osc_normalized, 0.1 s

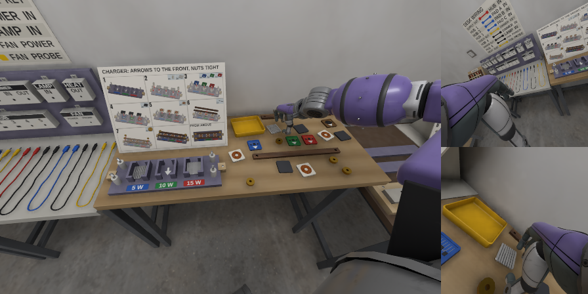R 459 -522 41, 4 -7 -100, 95 -29 6, 33, tips 15 14 111, 15 79 111, 6 44 74, -10 40 66. L 240 360 377, 0 0 -100, -100 0 0, 96, tips 15 12 123, 21 -106 124, 4 -106 125, -13 -107 122. Base. Head -32 49. Camera 149 -41 502, 56 -35 -75, -53 -85 0

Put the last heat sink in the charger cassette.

[0.021, -0.001, -0.007, 0.006, 0.006, 0.004, 0.31, 0.000, 0.000, 0.000, 0.000, 0.000, 0.000, 0.000, 0.000, 0.000, 0.000, 0.000, 0.000, 0.000, 0.000, 0.000, 0.000, 0.000, 0.000, -1.00, 0.000, 0.000, 0.000, 0.000, 0.000, 0.000, 0.000, 0.000, 0.000, 0.000, 0.000, 0.000, 0.000, 0.000, 0.000, 0.000, 0.000]
